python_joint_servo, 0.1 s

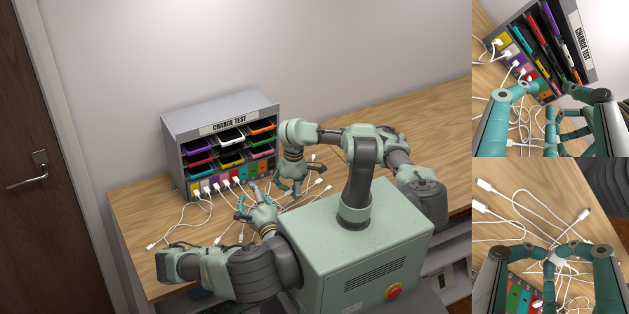R joints 68 29 -69 107 123 -131 11, 465 -119 77, -1 1 -100, -33 95 1, 16, tips 0 -15 131, 17 7 132, -13 5 132. L joints 51 21 -103 130 2 -130 -47, 464 21 137, 99 -14 -1, 1 0 100, 43, tips 0 30 147, 25 -15 147, -26 -15 147. Torso joints 392. Base. Camera -544 495 1253, 69 -30 -66, -42 -91 -3
right.servo_j([1.193, 0.508, -1.208, 1.869, 2.139, -2.291, 0.199])
right.gripper.move(0.016)
right.move_thumb(0.000, -0.015, 0.131)
right.move_index(0.017, 0.007, 0.132)
right.move_middle(-0.013, 0.005, 0.132)
left.servo_j([0.894, 0.368, -1.803, 2.269, 0.026, -2.277, -0.815])
left.gripper.move(0.043)
left.move_thumb(0.000, 0.030, 0.147)
left.move_index(0.025, -0.015, 0.147)
left.move_middle(-0.026, -0.015, 0.147)
torso.move(0.392)
base.move(0.000, 0.000, 0.000)

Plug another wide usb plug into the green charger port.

right.servo_j([1.160, 0.428, -1.103, 1.748, 2.181, -2.445, -0.272])
right.gripper.move(0.001)
right.move_thumb(0.000, -0.013, 0.129)
right.move_index(0.008, 0.004, 0.127)
right.move_middle(-0.004, 0.003, 0.127)
left.servo_j([0.873, 0.297, -1.800, 2.199, 0.025, -2.282, -0.814])
left.gripper.move(0.044)
left.move_thumb(0.000, 0.031, 0.147)
left.move_index(0.026, -0.015, 0.147)
